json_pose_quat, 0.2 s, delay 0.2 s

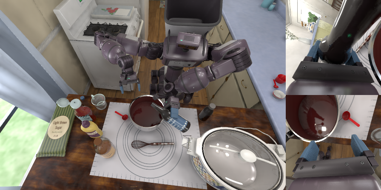R 583 -343 189, 44 14 -89, 25 -97 -3, 94. L 754 -98 196, 99 1 -13, -12 -28 -95, 67. Camera 1063 -200 861, -55 -8 -83, -11 99 -2
{"right": {"position": [0.583, -0.343, 0.189], "rotation": [0.046, -0.965, -0.117, -0.232], "gripper": 0.094}, "left": {"position": [0.754, -0.098, 0.196], "rotation": [0.400, -0.602, 0.448, -0.526], "gripper": 0.067}}

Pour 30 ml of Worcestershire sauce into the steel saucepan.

{"right": {"position": [0.585, -0.273, 0.188], "rotation": [0.058, -0.940, -0.195, -0.274]}, "left": {"position": [0.753, -0.100, 0.195], "rotation": [0.417, -0.588, 0.455, -0.523], "gripper": 0.057}}
